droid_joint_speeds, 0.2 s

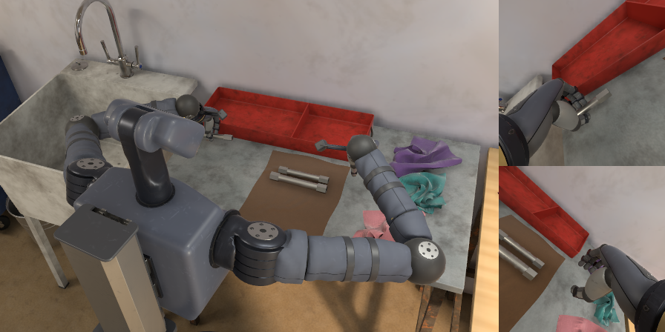R joints 70 63 -66 113 58 -60 38, 579 -250 132, 16 5 -99, 95 25 17, 45, tips 15 17 124, 21 77 126, 4 77 125, -13 77 121, -28 79 110. L joints 67 51 -72 104 42 -75 65, 600 250 49, 2 0 -100, -98 -19 -2, 16, tips 15 -32 124, 21 -63 125, 4 -63 125, -12 -61 122, -28 -61 110. Torso joints 608. Base. Camera -472 -558 1141, 62 39 -68, 48 -87 -6

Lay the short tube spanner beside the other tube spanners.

[0.00, 0.00, 0.00, 0.00, 0.00, 0.00, 0.00, 0.53, 0.000, 0.000, 0.000, 0.000, 0.000, 0.000, 0.000, 0.000, 0.000, 0.000, 0.000, 0.000, 0.000, 0.000, 0.000, 0.06, 0.01, 0.03, 0.04, 0.06, -0.08, -0.02, 0.99, 0.000, 0.000, 0.000, 0.000, 0.000, 0.000, 0.000, 0.000, 0.000, 0.000, 0.000, 0.000, 0.000, 0.000, 0.000, -0.001, 0.000, 0.000, 0.00]
